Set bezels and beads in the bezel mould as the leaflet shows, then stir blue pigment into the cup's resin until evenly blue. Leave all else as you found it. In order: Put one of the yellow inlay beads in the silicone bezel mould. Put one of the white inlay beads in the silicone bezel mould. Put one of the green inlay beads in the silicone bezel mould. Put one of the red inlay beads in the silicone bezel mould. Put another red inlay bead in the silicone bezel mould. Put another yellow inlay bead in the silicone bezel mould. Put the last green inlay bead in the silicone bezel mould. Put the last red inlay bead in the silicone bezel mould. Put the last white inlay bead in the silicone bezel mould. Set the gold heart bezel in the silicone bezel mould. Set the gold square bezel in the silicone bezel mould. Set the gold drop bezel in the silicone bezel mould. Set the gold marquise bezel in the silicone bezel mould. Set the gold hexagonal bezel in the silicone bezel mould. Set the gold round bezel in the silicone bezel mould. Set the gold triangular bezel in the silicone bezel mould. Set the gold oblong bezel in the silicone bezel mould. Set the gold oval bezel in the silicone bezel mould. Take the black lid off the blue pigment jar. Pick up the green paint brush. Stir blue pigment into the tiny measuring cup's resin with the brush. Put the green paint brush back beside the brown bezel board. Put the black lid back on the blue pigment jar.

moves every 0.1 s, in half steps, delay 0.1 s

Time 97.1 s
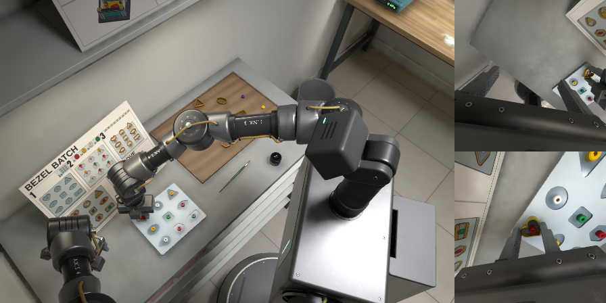C559 R440811369500600500600500504035e488714394 L420772314500600500528500596110e450679266

R501506494
R500508496
hold
R500510496
hold
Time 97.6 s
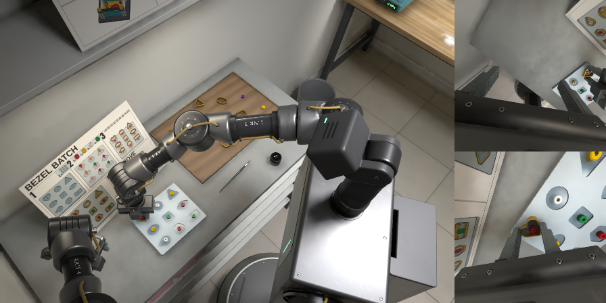C559 R440811369500600500600500505035e488714394 L421771314500600500528500596110e450679266

hold
R500506496
R500500496
hold
hold
